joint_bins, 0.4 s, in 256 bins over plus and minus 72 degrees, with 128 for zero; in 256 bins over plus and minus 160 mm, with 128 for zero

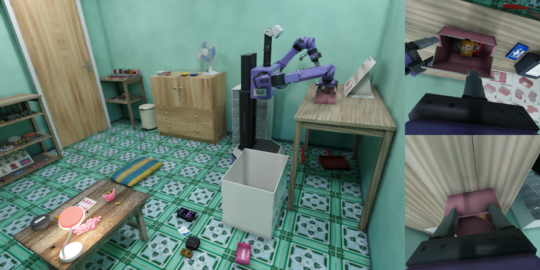R joints 109 56 80 95 -28 -92 -27, 522 -182 500, -1 49 -87, -100 -2 0, 69. L joints 141 13 78 92 -34 -101 108, 452 -31 651, 44 1 -90, -3 100 -1, 0. Torso joints 534. Base. Camera 564 -2006 950, -47 78 -40, 87 49 -7

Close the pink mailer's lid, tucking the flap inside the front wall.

128 128 128 128 128 128 128 187 124 129 125 142 119 138 135 1 128 128 128 128
